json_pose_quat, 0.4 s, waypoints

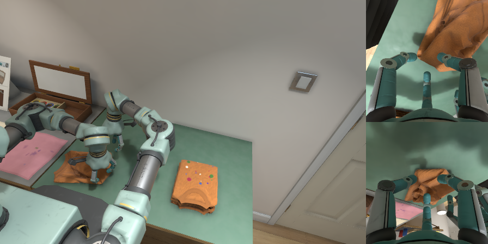R 520 56 96, -15 12 -98, -98 -17 13, 49, tips 0 -32 147, 28 17 147, -28 16 147. L 389 40 68, 8 16 -98, 36 92 18, 49, tips 0 33 147, 28 -16 147, -29 -16 147. Base. Camera -70 -363 819, 76 13 -63, 25 -96 10
{"right": {"position": [0.520, 0.056, 0.096], "rotation": [0.003, 0.758, -0.645, -0.095], "gripper": 0.049, "thumb": [0.000, -0.032, 0.147], "index": [0.028, 0.017, 0.147], "middle": [-0.028, 0.016, 0.147]}, "left": {"position": [0.389, 0.040, 0.068], "rotation": [0.022, 0.185, 0.979, 0.086], "gripper": 0.049, "thumb": [0.000, 0.033, 0.147], "index": [0.028, -0.016, 0.147], "middle": [-0.029, -0.016, 0.147]}, "base": [0.000, 0.000, 0.000]}

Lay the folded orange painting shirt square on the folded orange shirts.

{"right": {"position": [0.523, 0.075, 0.052], "rotation": [0.002, 0.758, -0.645, -0.095]}, "left": {"position": [0.387, 0.039, 0.052], "rotation": [0.024, 0.090, 0.992, 0.091], "gripper": 0.048, "thumb": [0.000, 0.032, 0.147], "middle": [-0.028, -0.015, 0.147]}}
